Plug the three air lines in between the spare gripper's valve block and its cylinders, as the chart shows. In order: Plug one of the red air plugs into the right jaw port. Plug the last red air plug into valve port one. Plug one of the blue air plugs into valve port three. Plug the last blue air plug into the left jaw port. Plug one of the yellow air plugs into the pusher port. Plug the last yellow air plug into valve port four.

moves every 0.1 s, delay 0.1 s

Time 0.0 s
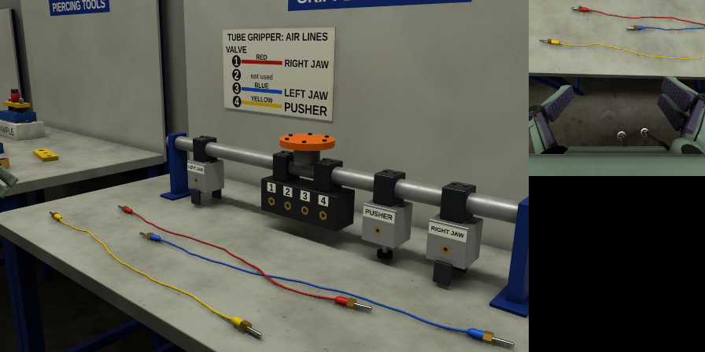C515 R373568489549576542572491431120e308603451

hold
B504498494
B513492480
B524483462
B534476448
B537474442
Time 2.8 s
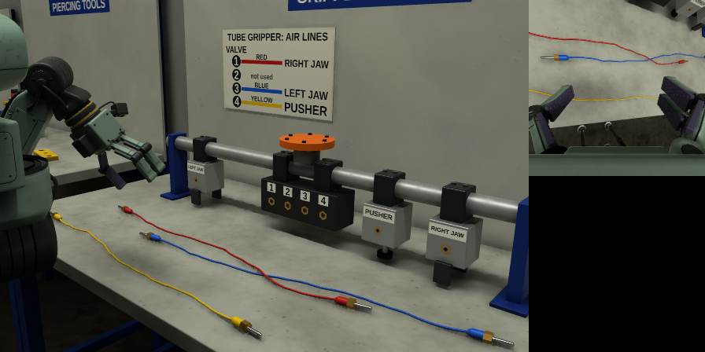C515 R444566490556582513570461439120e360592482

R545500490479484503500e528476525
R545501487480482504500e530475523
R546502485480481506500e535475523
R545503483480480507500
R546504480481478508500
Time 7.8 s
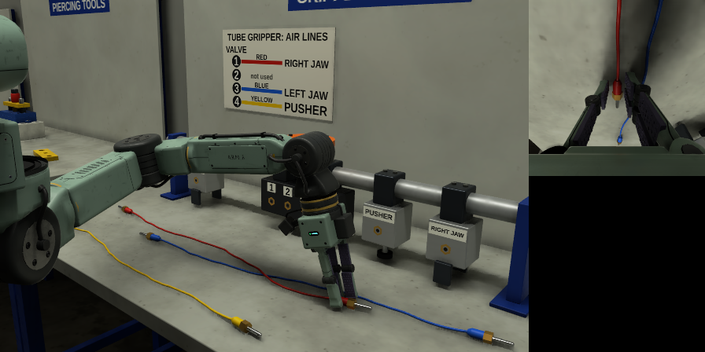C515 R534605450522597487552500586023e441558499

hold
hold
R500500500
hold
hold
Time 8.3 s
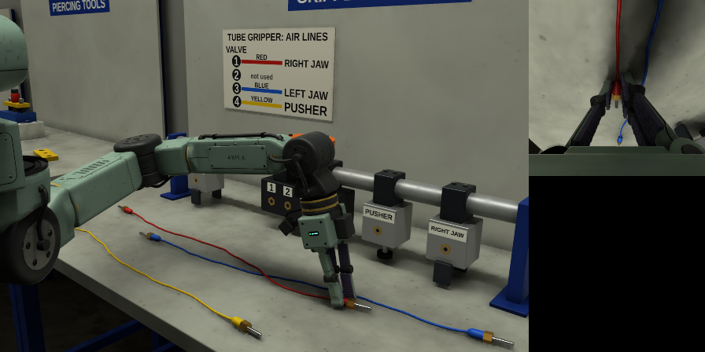C515 R534605450522597487552500586013e441558499

R501497500
R502490500
R503482499
R505476499
R505476499
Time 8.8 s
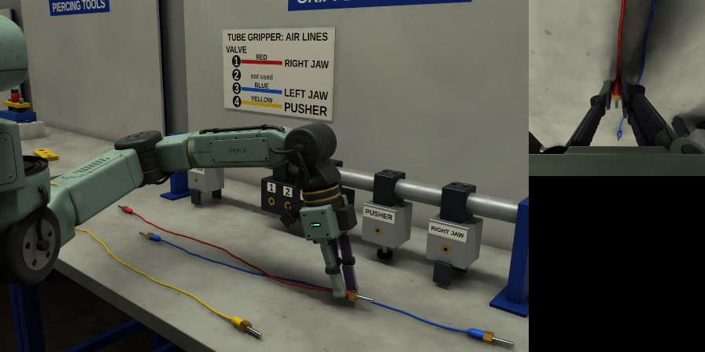C515 R535600450522597487552500586013e442556499

R504479499
R503487500
R501494500e500494499
hold
hold
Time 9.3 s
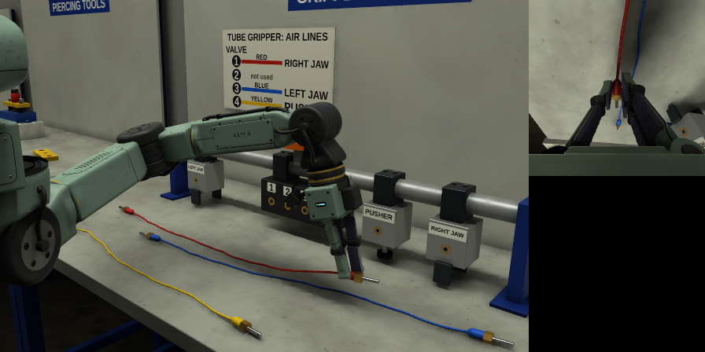C515 R537592449522597487552500586013e444552498

hold
hold
R508494497500495501500
R516487493500489502500
R523481488501482503500
R526481487501476503500
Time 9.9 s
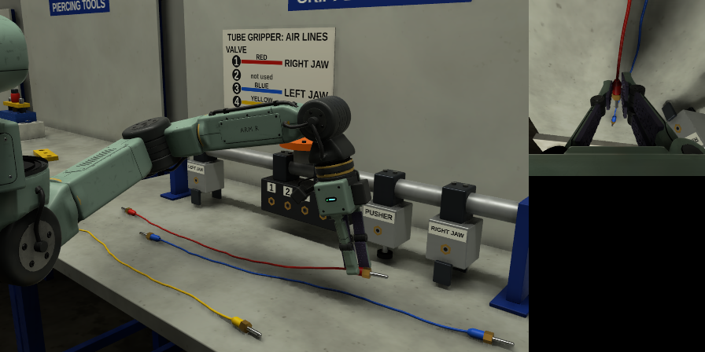C515 R541589448521597489543501590013e448549496

R525482489501472503500e527475479
R521486491500471502500e522476480
R518489492501470501500
R515493493501471500500
R513495495501470500500
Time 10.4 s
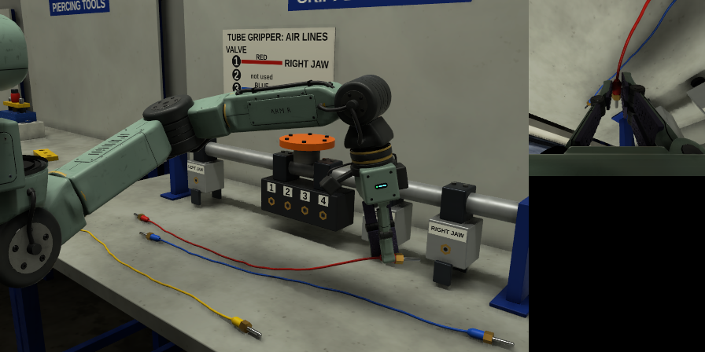C515 R552582443519598501494501600013e461538485

R511497496501471500500
R511499497502470499500e516499487
R512502498502471498500e516503488
R514508501501472497500e515503488
R515512505501474497500
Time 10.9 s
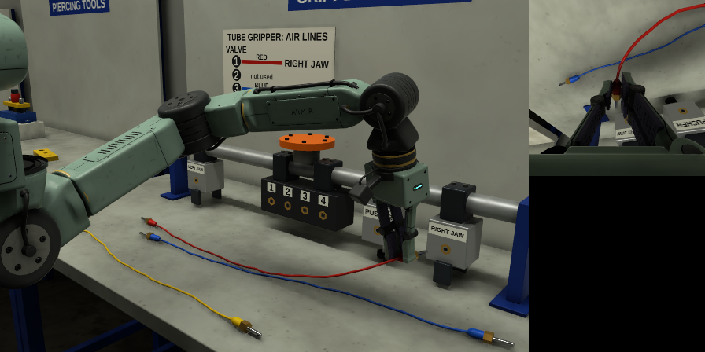C515 R558581441517598512445499583013e469536478

R514516508501481498500
R511517508501490499500
R507512505501495499500
R502505502
R500500500500500499500
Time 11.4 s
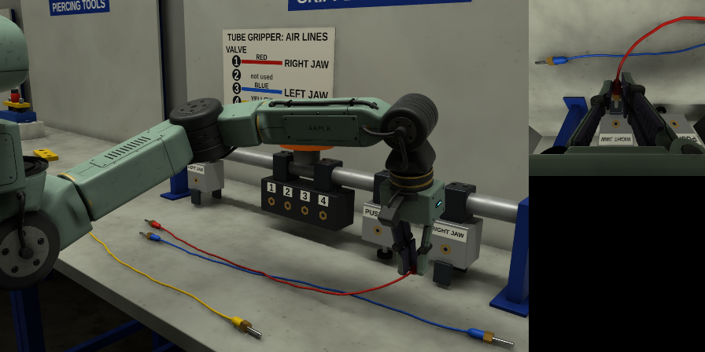C515 R564588444516597518426499567013e474538474

hold
R500500500
hold
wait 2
R507500507
R513500514
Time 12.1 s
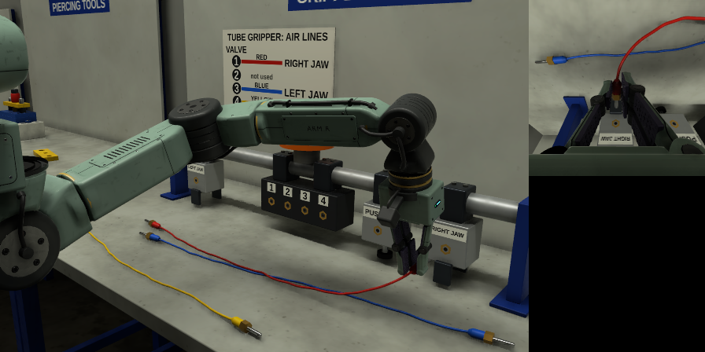C515 R564588444516597518426500567013e474538475

R518501519e507502494
R519501519500499500500
R517499517
R514500515
R511500512
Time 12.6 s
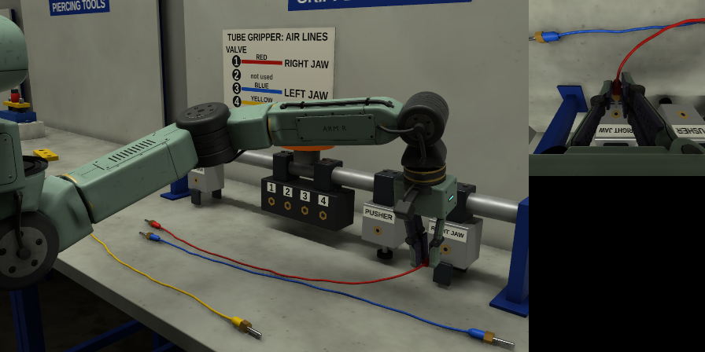C515 R572588452515597518426500567013e478540471

R510500511
R511500512
R513500513
R513500513
R512501513
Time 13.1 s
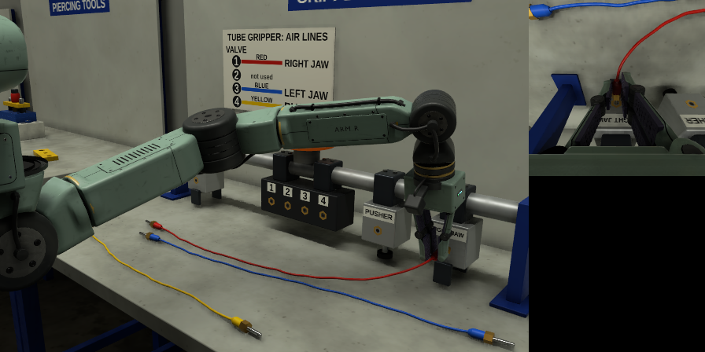C515 R578588458515597518426500567013e481542468

R510501511
hold
hold
hold
R501501502e496494503
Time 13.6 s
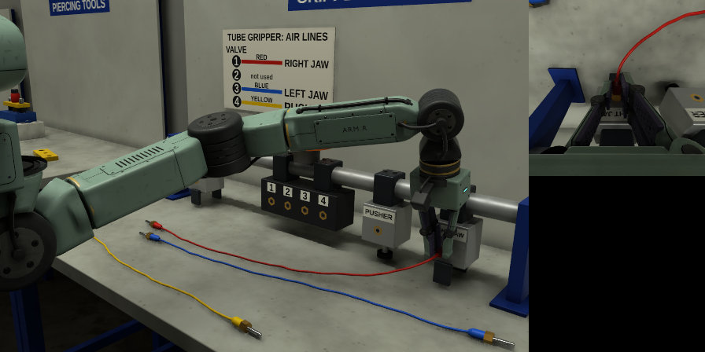C515 R580588461514597517426499567013e483543466

R499501499e494495505
hold
R499500499
hold
hold
R499500499500500500515
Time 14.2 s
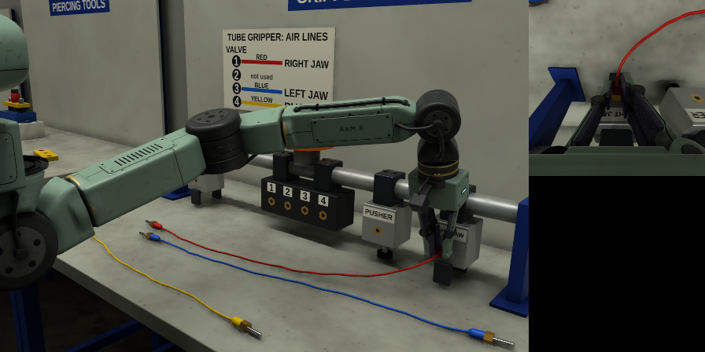C515 R580588461516597518426500567013e482542467

R499500499500500500511
hold
hold
hold
hold
R495493495
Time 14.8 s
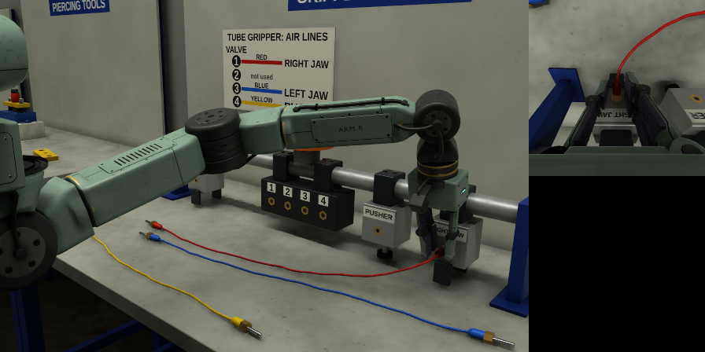C515 R579588460516597518426500567024e482542468

R488485490500499500500
R479479489500498500500
R471478493499495499506
R460482506499491495500e461484531
R451488517499488490500
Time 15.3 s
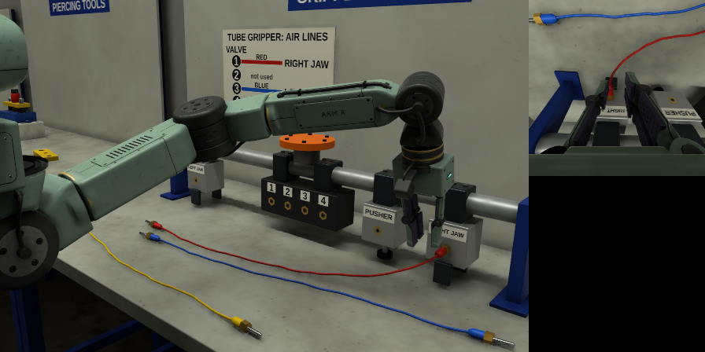C515 R570580457517597519423501563027e477537472

R445491525499486483500e431502552
R446492526500486477500e424512550
R449492525501487474500e420513541
R451492524502488474500e420511530
R451493524503489474500e421514522
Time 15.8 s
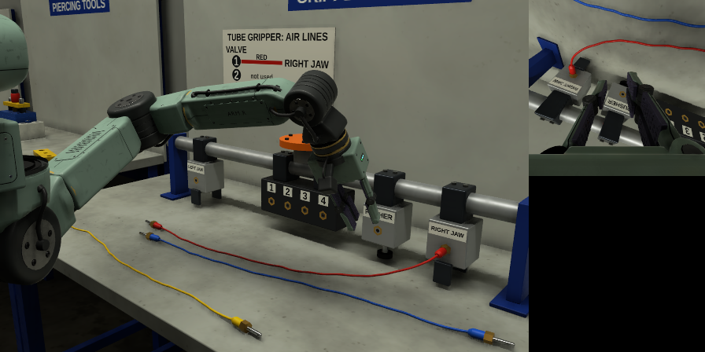C515 R544575469546585527416531545030e442537495

R451494525504489475500e422518515
R447496529504487478500e423522509
R445498531502485483500e429523502
R444502533497484494500e441514495
R444506535492484505500e452505491
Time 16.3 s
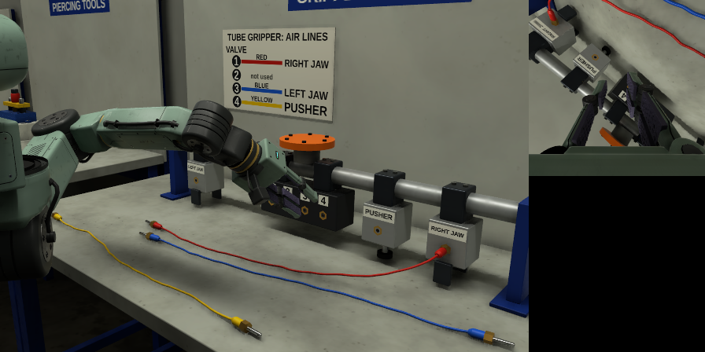C515 R517573483566561544425560529030e403547502

R445508537490483509500e458500489
R447509537491483508500e462503488
R446511539492482508500e463502486
R446512539492481509500e466503487
R447514539490480511500e473492486
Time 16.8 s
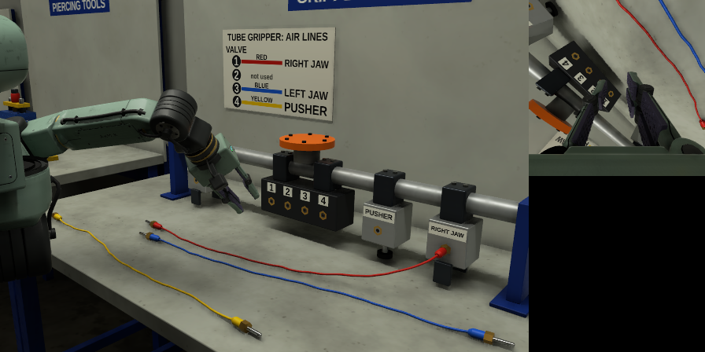C515 R489577502543575550414552496030e379550496

R449515538488480513500e480485487
R449516539486480515500e488484490
R450516537485481516500e495488494
R452517537484481516500e500491498
R454517536484481515500e505496502
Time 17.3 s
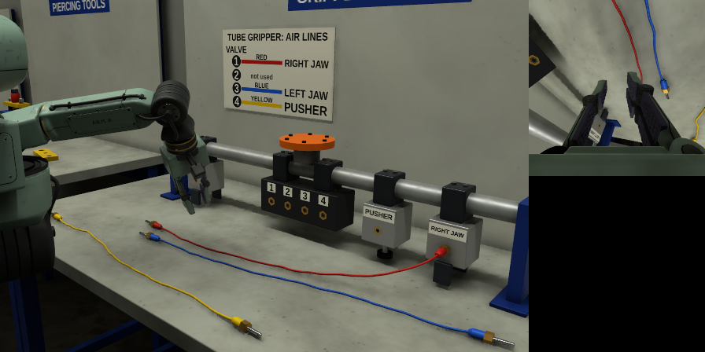C515 R463585521507592539413525457030e369546490

R455517536486481513500e506498503
R458517534488483510500e503494500
R468513527493487506500e500493498
R477509519498491504500
R490504509500496502500
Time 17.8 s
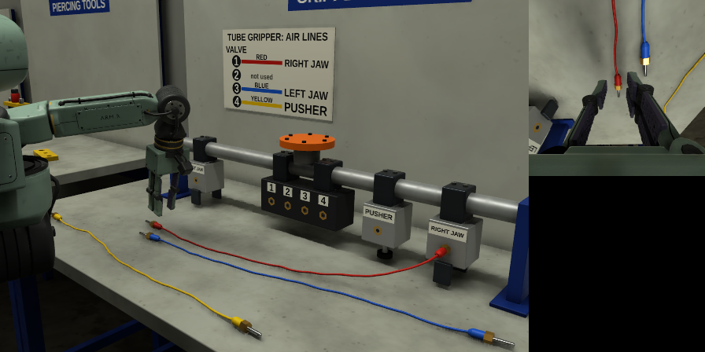C515 R442593537483597518427500431030e370543490

hold
R500500501
hold
hold
hold
R500508501500499500500
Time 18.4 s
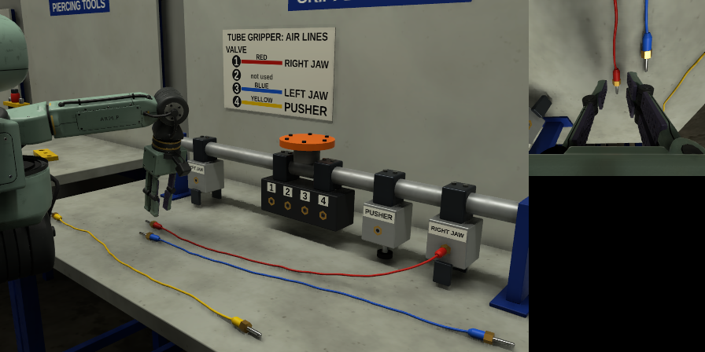C515 R441594539482597518429499430030e370543490

R499515502500498500495
R498520503
R497520502
R497519502
R498515502e498505500
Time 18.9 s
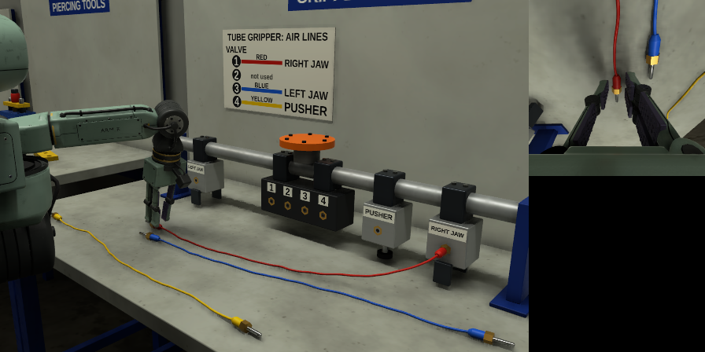C515 R440602540481597517430499428025e370547491

R499509501
hold
hold
R500501500500500500475
hold
hold
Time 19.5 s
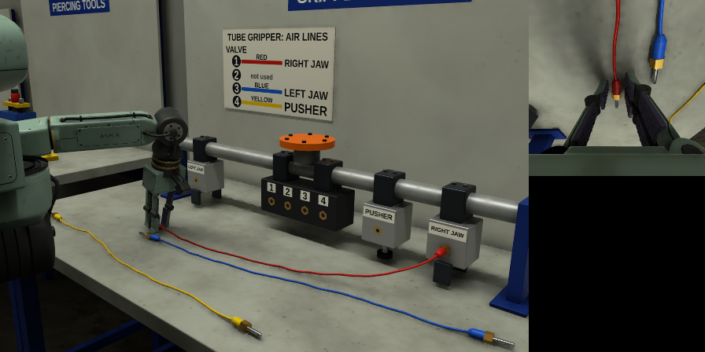C515 R439605541481597518430499429025e369549491

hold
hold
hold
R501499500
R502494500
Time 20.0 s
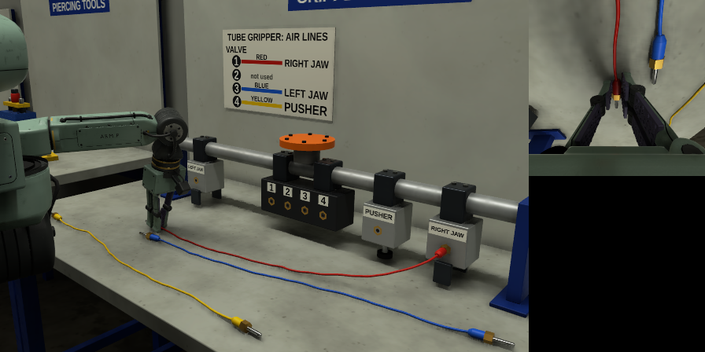C515 R439605540481597517430499429014e369549491

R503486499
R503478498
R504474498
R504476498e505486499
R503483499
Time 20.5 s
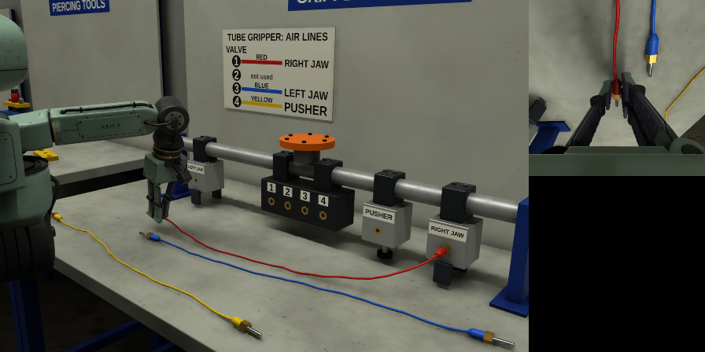C515 R441597540481597518430500429014e371546491

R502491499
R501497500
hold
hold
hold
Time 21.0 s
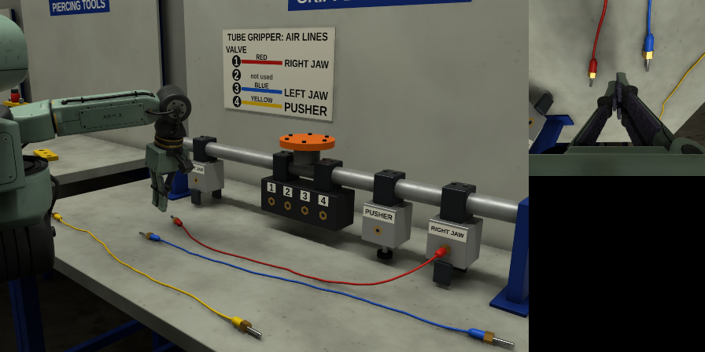C515 R442593540481597518430499429000e372543491

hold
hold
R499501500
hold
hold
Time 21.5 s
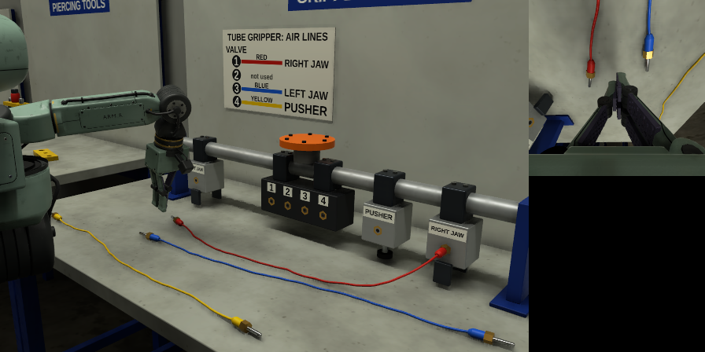C515 R442593540481597518430499429000e372543491

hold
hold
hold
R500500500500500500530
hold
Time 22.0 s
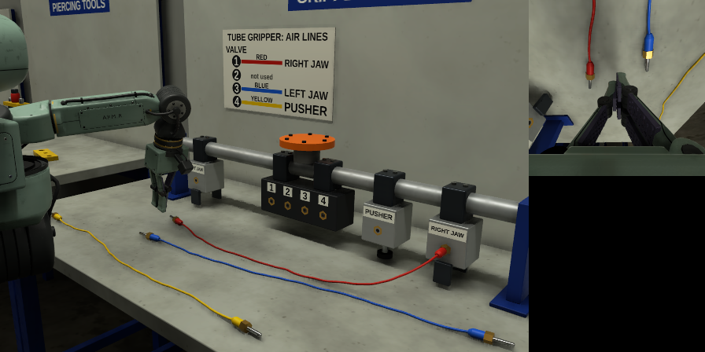C515 R441593540481597518430499429000e372543491

hold
hold
hold
hold
hold
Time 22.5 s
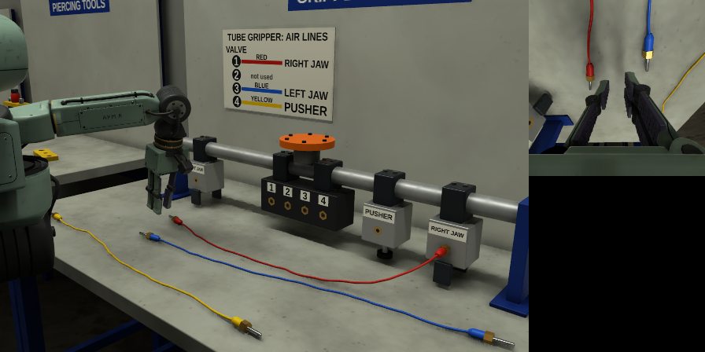C515 R441593540481597518430499429028e372543491

hold
hold
hold
hold
hold
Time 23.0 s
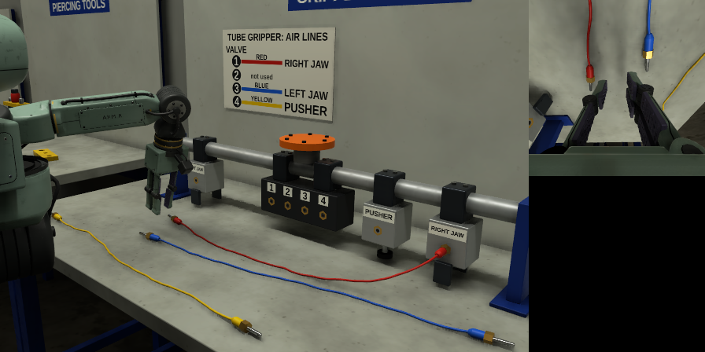C515 R441593540481597518430499429030e372543491

hold
hold
hold
hold
hold
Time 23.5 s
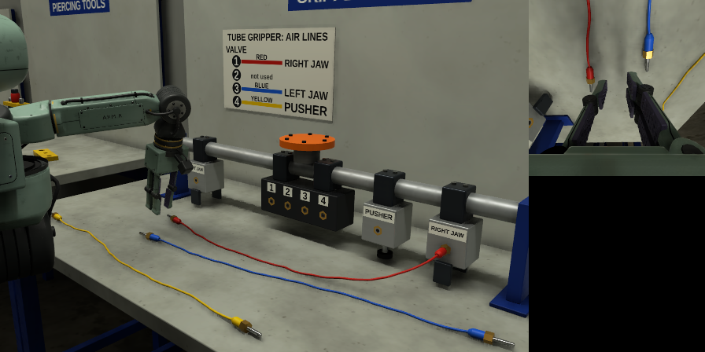C515 R441593540481597518430499429030e372543491

hold
hold
hold
hold
hold
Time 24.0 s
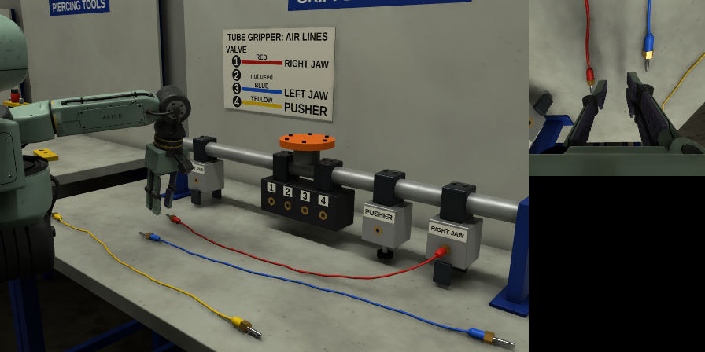C515 R441593540481597518430499429030e372543491

hold
hold
hold
hold
R503503507500501500500
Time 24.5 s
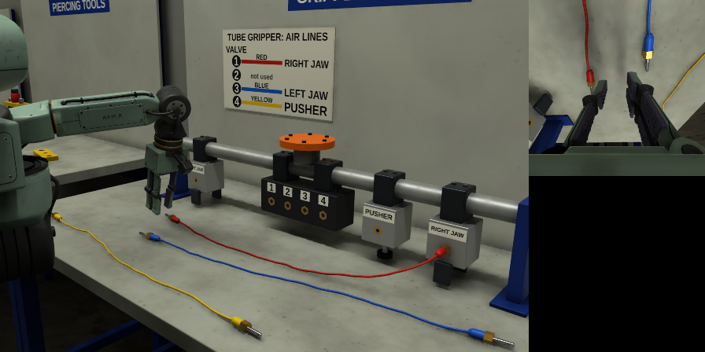C515 R441593540481597518430499429030e372543491

R506507515500503499500
R510513525500506500500
R512516529500508500500
R510518525501506500500e513508508
R506518518501504500495
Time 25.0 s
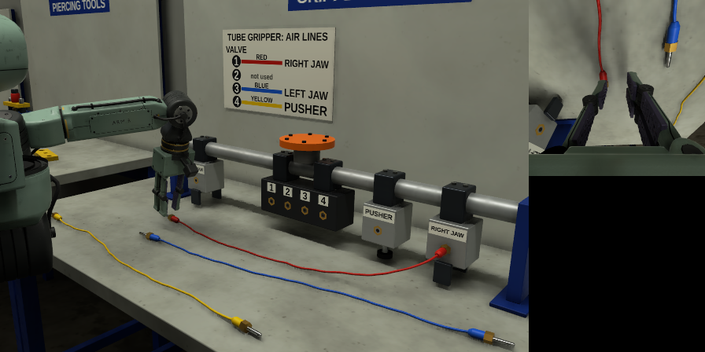C515 R445597548483597518425499434030e377547494

R502516511
R500514505
R499510502
hold
hold
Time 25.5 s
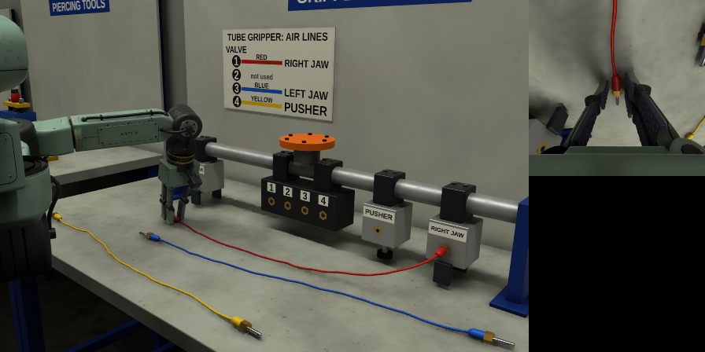C515 R446605554483597520423499436025e379550496

R500501500500500499475
hold
hold
hold
hold
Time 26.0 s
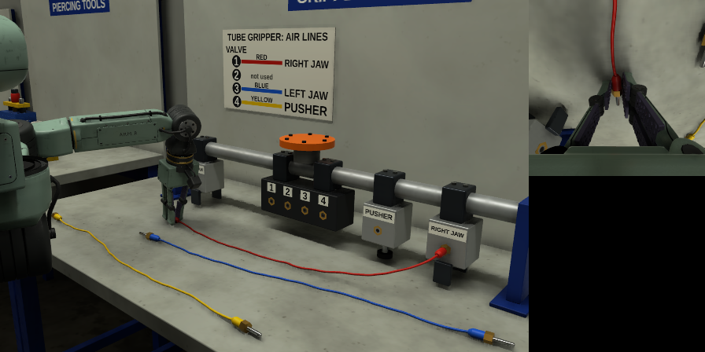C515 R446605554484597519423500437016e378550496

hold
hold
hold
R500498500
R501492499
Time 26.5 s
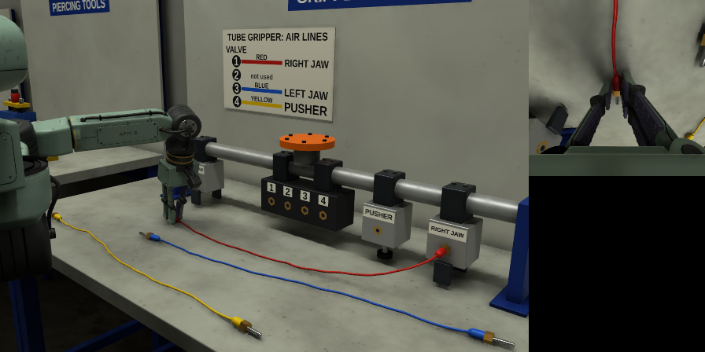C515 R446605554484597520423500436014e379550496

R503483498
R504475497
R504475497e505486499
R503479497e504485498
R502486498e503490499
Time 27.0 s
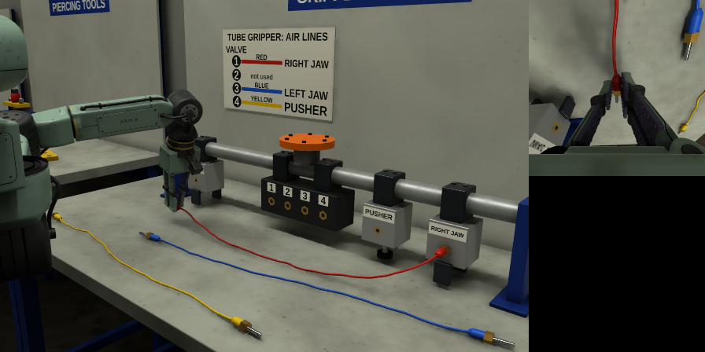C515 R448595552484597520423500436013e380546495

hold
hold
hold
hold
R499507501
R498515502
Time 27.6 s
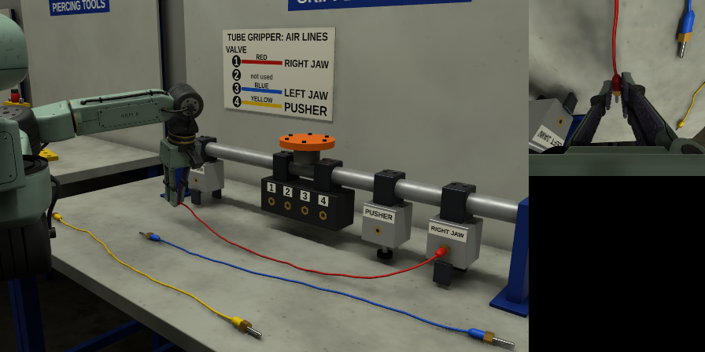C515 R448593552484597520423500436013e380544495

R496522503
R496523503
R496522503
R497518502500500500514
R498510501500500500510
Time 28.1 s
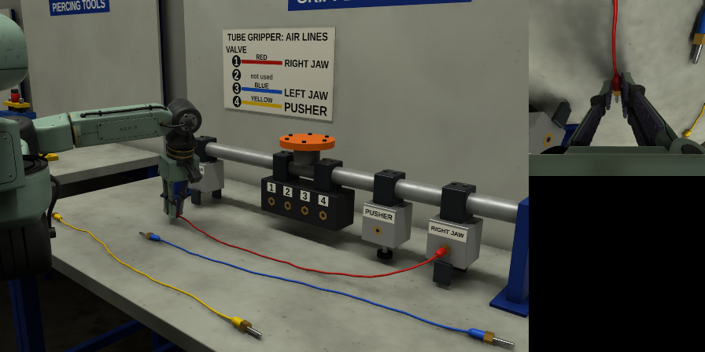C515 R447603553484597520423500437013e379549496

hold
hold
R500501500
R501501498
R503501497500500500477
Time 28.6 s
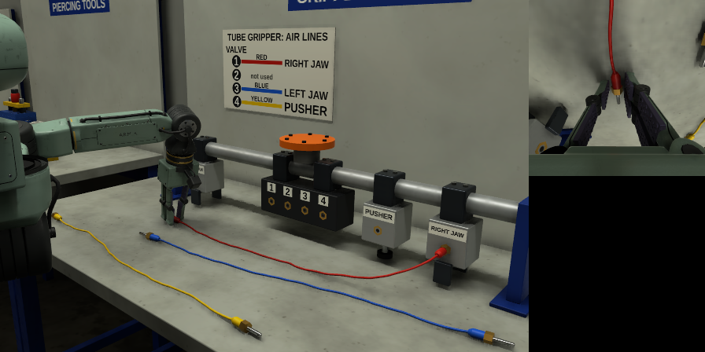C515 R446605554484597520423500437023e378551496

Re502496500
hold
hold
hold
hold
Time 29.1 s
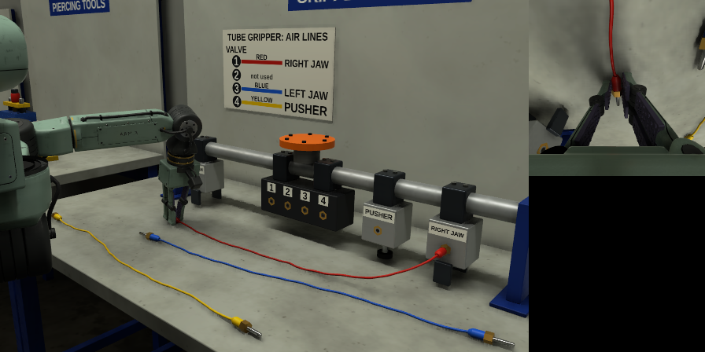C515 R447605553484597520423500436016e379550496

R501500500
R501495499
R503488498
R503479497
R504474497
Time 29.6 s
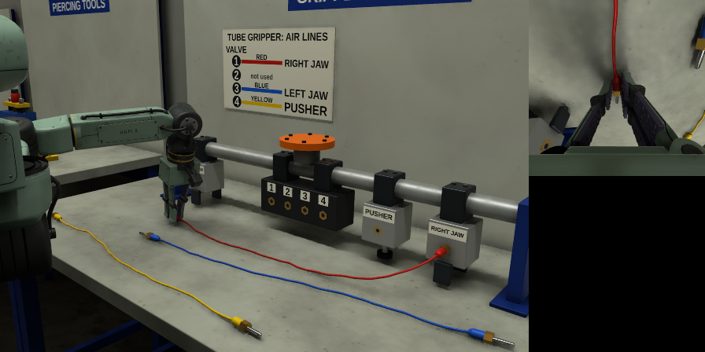C515 R447603552484597520423500437013e379549496

R504476497
R503482498
R501491499
hold
hold
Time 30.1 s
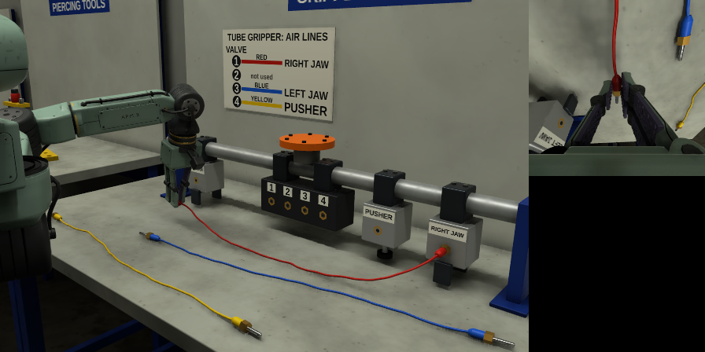C515 R449593551484597520423500437013e380545495

R499507501e499501500
R498515502e498503500
R497521503
R496522503
R496521503
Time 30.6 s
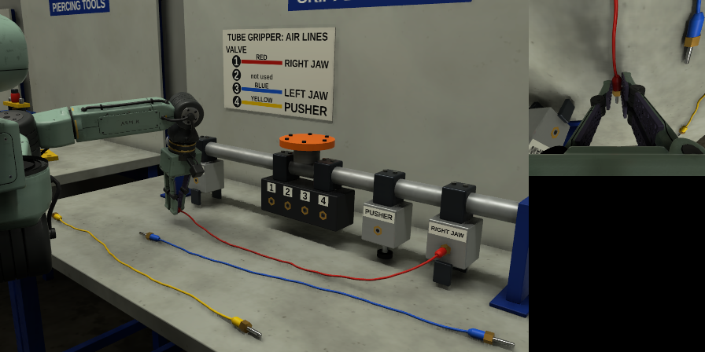C515 R448599552484597519423500437013e380546495

R497518502500500500517
R499510501
hold
R500500500
hold
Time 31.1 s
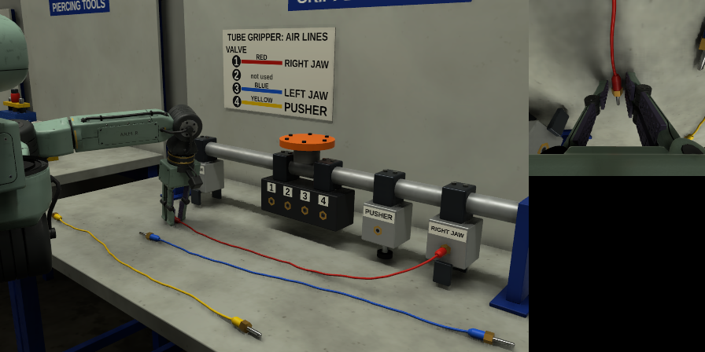C515 R447605553484597519423500437030e379550496

hold
R500498500
R501489498
R503479496
R504473495e504484498
R504475496
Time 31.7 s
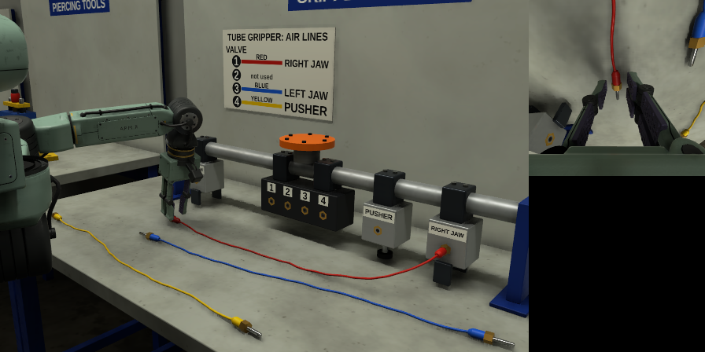C515 R448599552484597520423500437030e379549496

R502485498
R501495499
hold
hold
R501508500500498500500
R501516500500496500495
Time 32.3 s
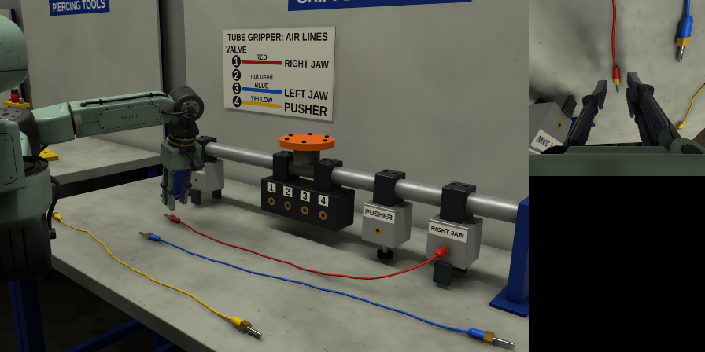C515 R449594551484597519423500437030e380545495

R501520500500495500500
R499519500
R498518501500498500500
R498516502e499505501
R500510501
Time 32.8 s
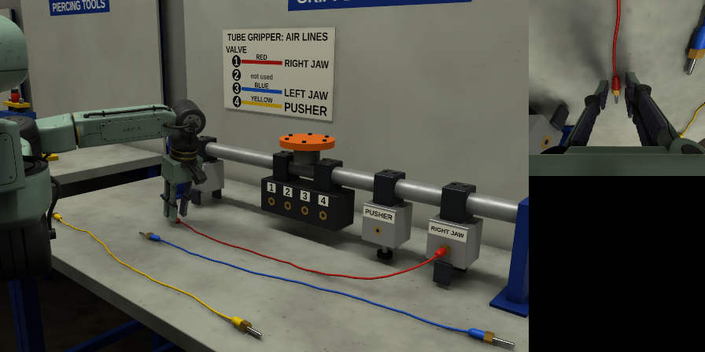C515 R448603551483597518427500432025e380549496

R500503500
hold
R500501500500500500475
hold
hold
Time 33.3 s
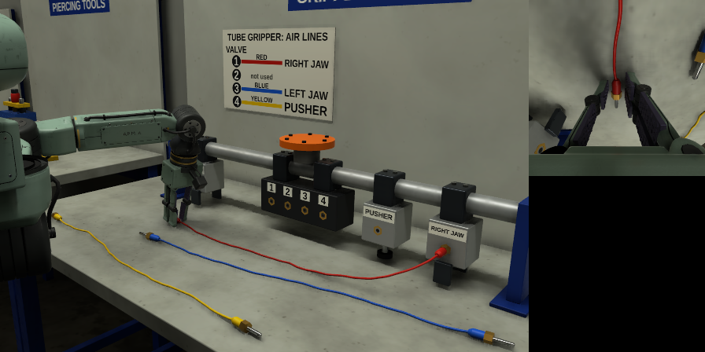C515 R448605551483597518427500432024e380550496

hold
hold
hold
hold
hold
